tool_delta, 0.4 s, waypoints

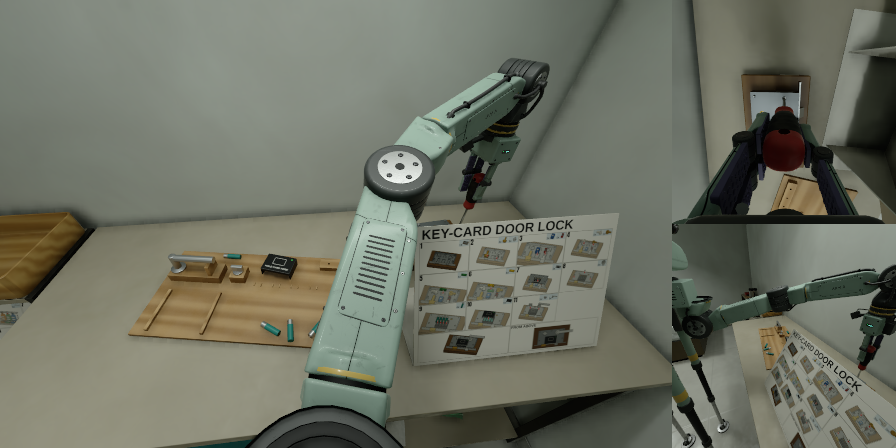R 349 371 553, 0 100 1, 21 1 -98, 30. Base. Camera 1355, 0 66 75, 100 0 0

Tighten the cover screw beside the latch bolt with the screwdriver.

R502496502499500613491 B500500500
